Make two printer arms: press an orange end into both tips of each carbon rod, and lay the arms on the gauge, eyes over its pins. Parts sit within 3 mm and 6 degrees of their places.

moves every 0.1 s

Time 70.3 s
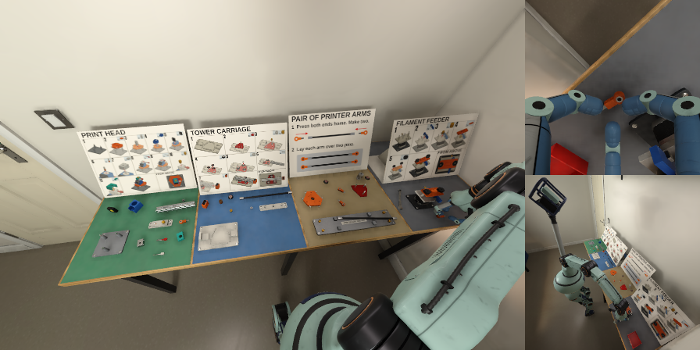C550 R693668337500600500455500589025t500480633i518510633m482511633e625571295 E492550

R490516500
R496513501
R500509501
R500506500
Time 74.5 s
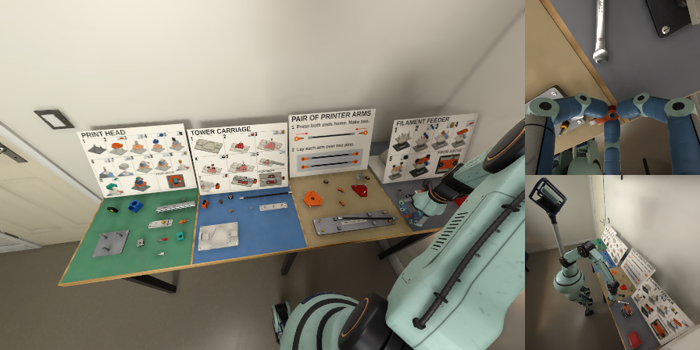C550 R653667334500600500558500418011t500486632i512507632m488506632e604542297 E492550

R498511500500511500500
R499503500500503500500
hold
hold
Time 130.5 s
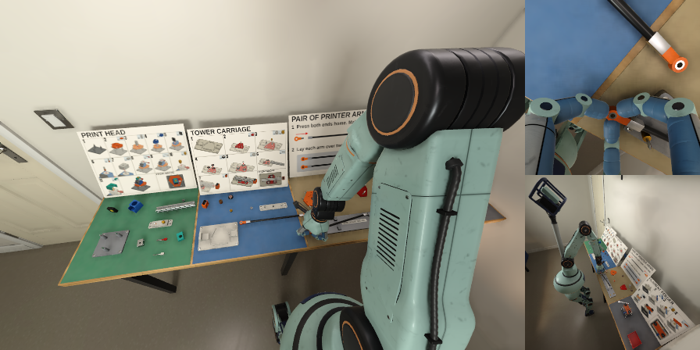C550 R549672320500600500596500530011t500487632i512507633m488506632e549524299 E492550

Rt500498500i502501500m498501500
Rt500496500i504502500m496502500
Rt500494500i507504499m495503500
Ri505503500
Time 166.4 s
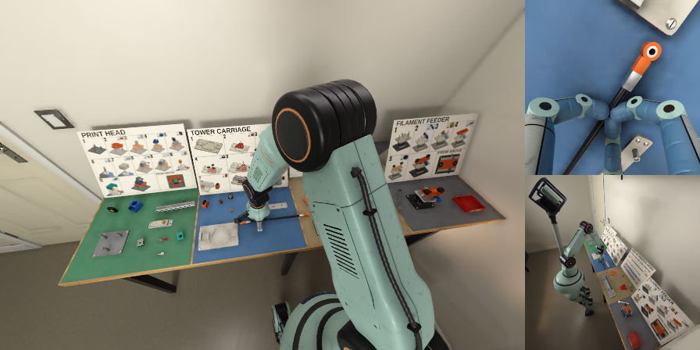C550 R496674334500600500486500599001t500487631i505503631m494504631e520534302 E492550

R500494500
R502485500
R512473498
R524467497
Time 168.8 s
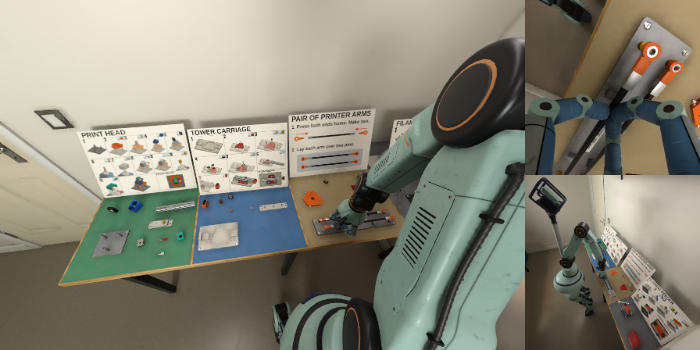C550 R580664325501600500486500599001t500488631i505504632m495504631e565521293 E492550

R499505500
R499504500
R500502500
hold
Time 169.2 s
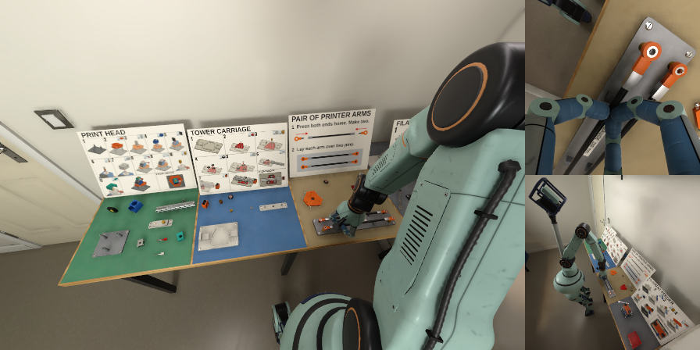C550 R580666325501600500486500599001t500488631i505504632m495504631e565522295 E492550

hold
R500500500500501501500
R500501500
R500502500
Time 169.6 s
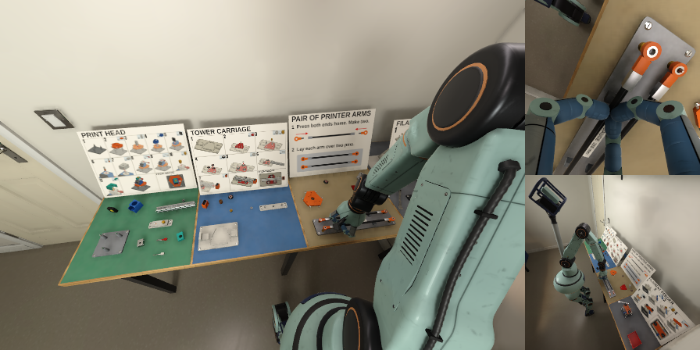C550 R580666325500600500487500599001t500488631i505504631m495504631e565522295 E492550

R500503500
R501504500
R501506500500500501500
R501506500
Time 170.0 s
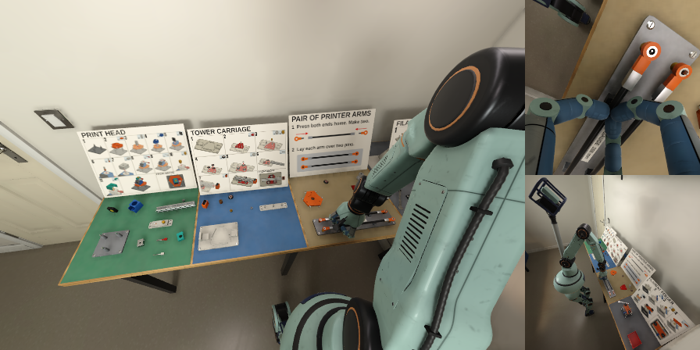C550 R580668325500600500487500599001t500488631i505504631m495504631e566524296 E492550

R501506500
hold
hold
hold
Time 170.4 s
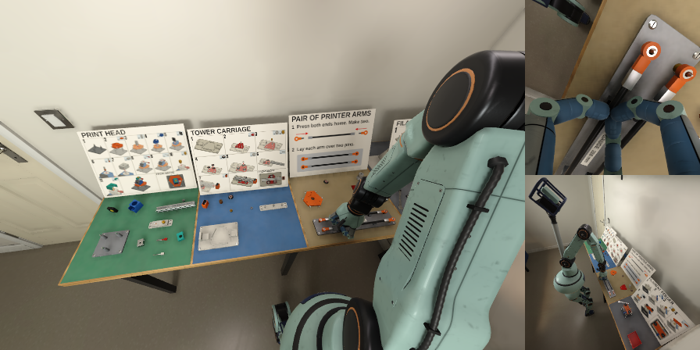C550 R580669325500600500487500599001t500488631i505504631m495504631e567524298 E492550

R500498500
R500495500
R500493500
R500493500
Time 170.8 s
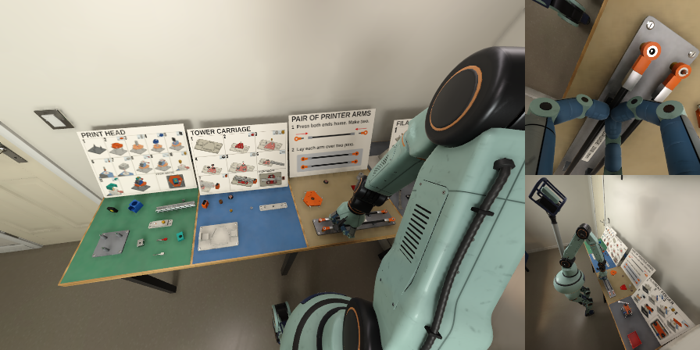C550 R580668325500600500487500599001t500488631i505504632m495504631e566523296 E492550

R500493500500500499500
R500494500
R499496500
hold
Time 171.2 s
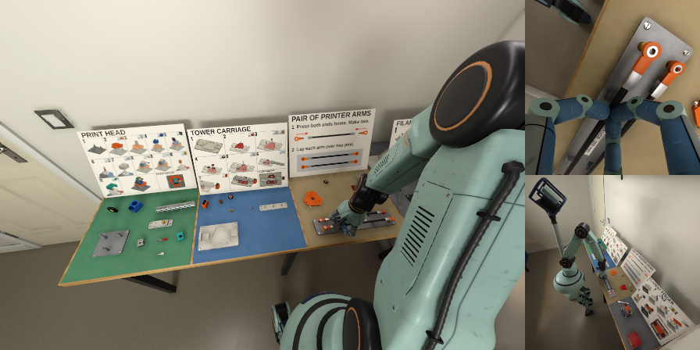C550 R580665325500600500487500599001t500488631i505504632m495504631e565522294 E492550

hold
hold
R500502500500499501500
R500503500
hold
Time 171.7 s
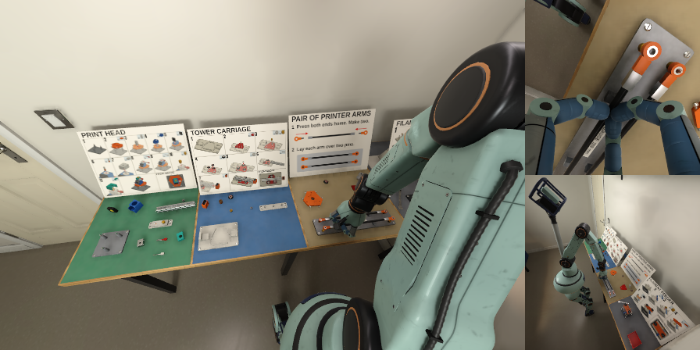C550 R580666325499600500486500599001t500488631i505504632m495504631e566522295 E492550

R500501500
hold
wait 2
R500501500
R500502500
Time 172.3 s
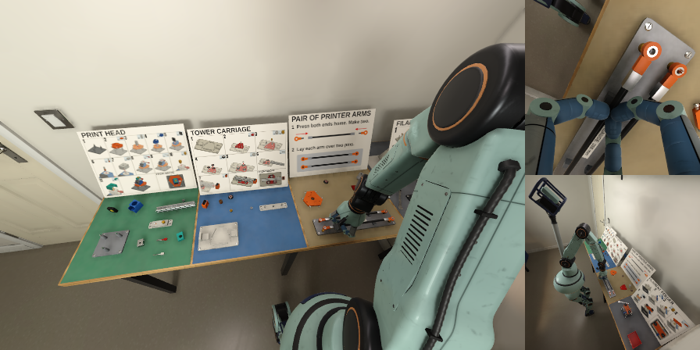C550 R580666325499600500486500599001t500488631i505504632m495504631e566522295 E492550

R501503500
R501504500
R501505500
R501506501
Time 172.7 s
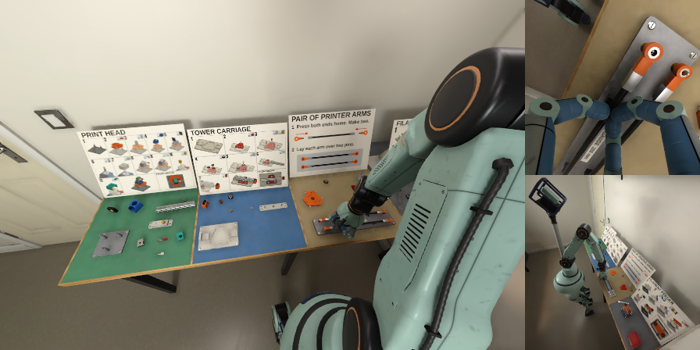C550 R580668325499600500486500599001t500488631i505504632m495504631e566524296 E492550

R500506501
R500504500
hold
hold
hold
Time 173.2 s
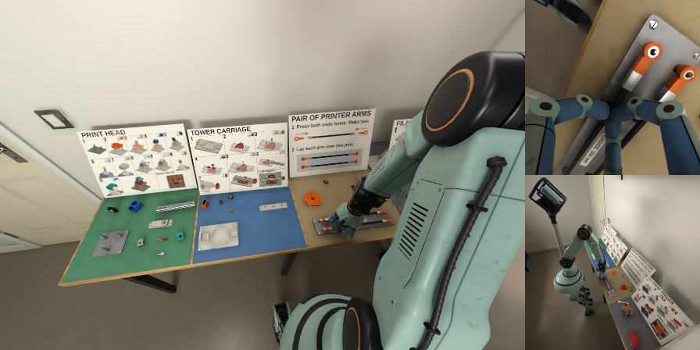C550 R580670325500600500486500599001t500488631i505504632m495504631e567525298 E492550

Rt500516487i478487475m521487476
Rt500508494i489493488m510493488
Rt500498500i504502499m496502499
Rt500494502i510505501m490505501
Ri510505502
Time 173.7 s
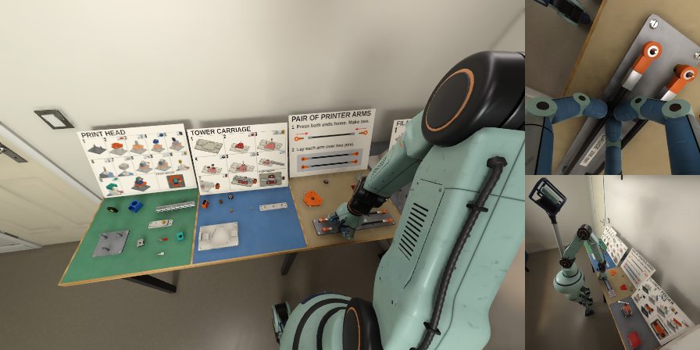C550 R580670325500600500486500599011t500484632i510507631m489507631e567525298 E492550

Rt500495502i508504502m492503502
Rt500499501i504502501m497501501
hold
hold
Rt500501499i500499500
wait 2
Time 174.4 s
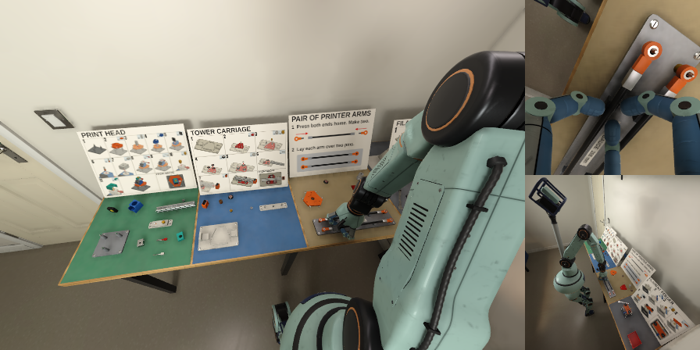C550 R580670325500600500486500599020t500482633i516509633m485509633e567525298 E492550

R500492500
R501482502
R506466509505500499500
R512454519509500497500
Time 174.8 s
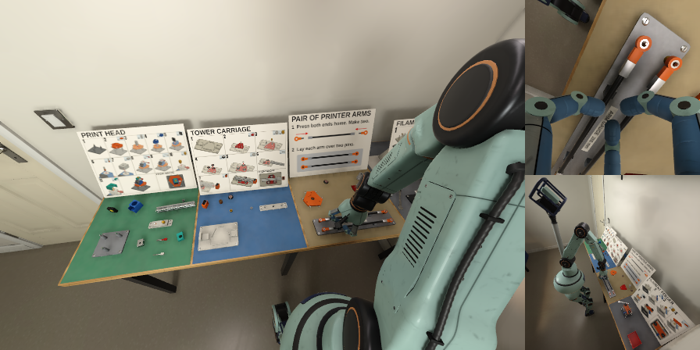C550 R581661327500600503486497599020t500482632i516509633m485509633e565520291 E492550

R518452528511500495500
R522458537512500495500
R526466543513500495500
R528474546513500495500
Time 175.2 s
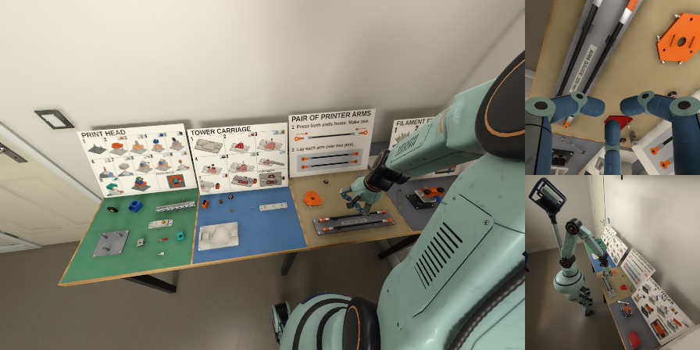C550 R589645340506598518486483597020t500482632i516509633m485509633e562514280 E492550

R524486539510501496500
R518496529507501497500
R509501515505500498500
R503501504
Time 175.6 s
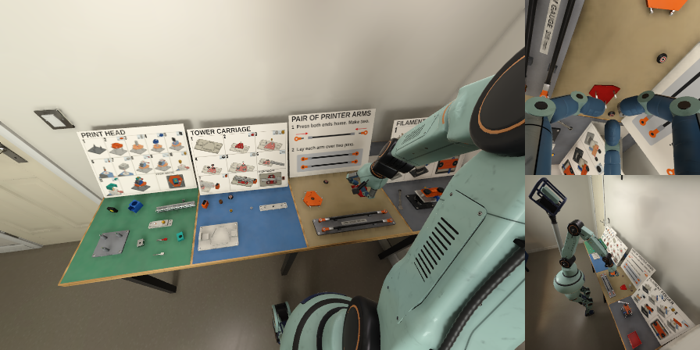C550 R598640355511594531485470594020t500482632i516509633m485509633e565515283 E492550

hold
hold
hold
hold
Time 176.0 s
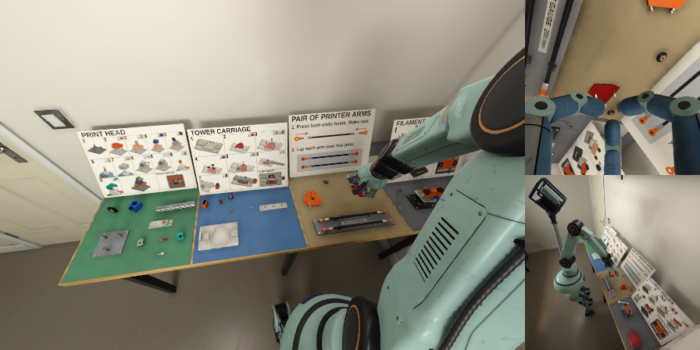C550 R599640355512594532485470594020t500482632i516509633m485509633e565515283 E492550

hold
hold
hold
hold
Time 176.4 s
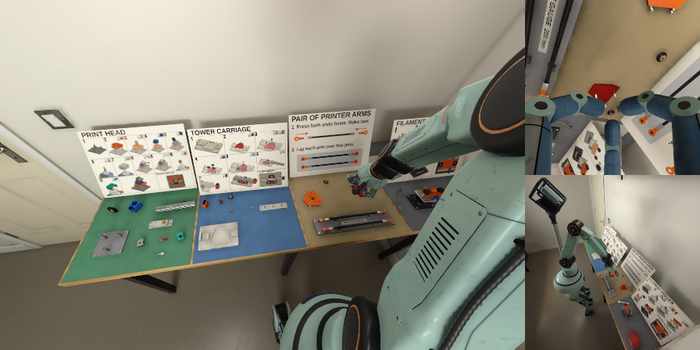C550 R599640355512594532485470594020t500482632i516509633m485509633e565515283 E492550

hold
hold
hold
hold
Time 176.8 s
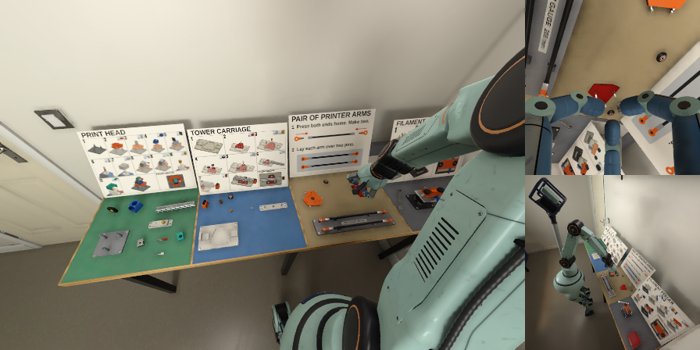C550 R599640355512594532485470594020t500482632i516509633m485509633e565515283 E492550

done
